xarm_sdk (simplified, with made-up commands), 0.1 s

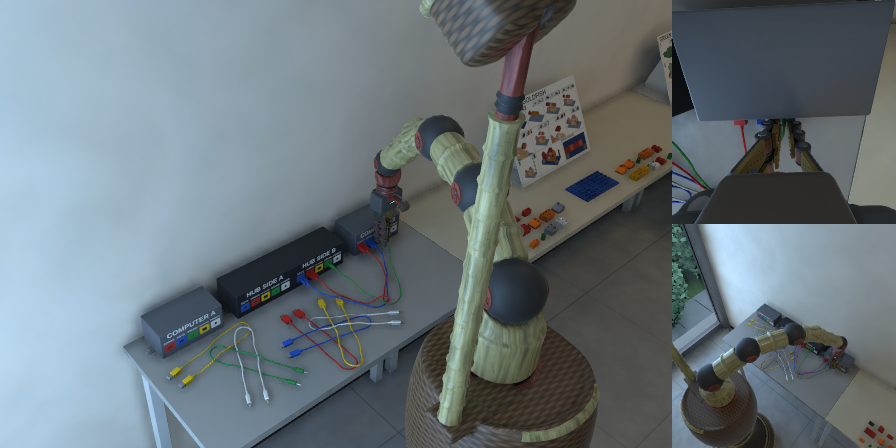R 731 -257 47, -2 0 -100, 10 -99 0, 9. Base. Camera -593 878 1423, 65 -46 -61, -57 -82 3
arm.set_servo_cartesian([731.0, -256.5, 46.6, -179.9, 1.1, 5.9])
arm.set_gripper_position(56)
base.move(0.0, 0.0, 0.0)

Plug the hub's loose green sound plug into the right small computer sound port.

arm.set_servo_cartesian([743.2, -256.0, 50.3, -180.3, -0.4, 5.8])
arm.set_gripper_position(0)
base.move(0.1, 0.0, 0.0)
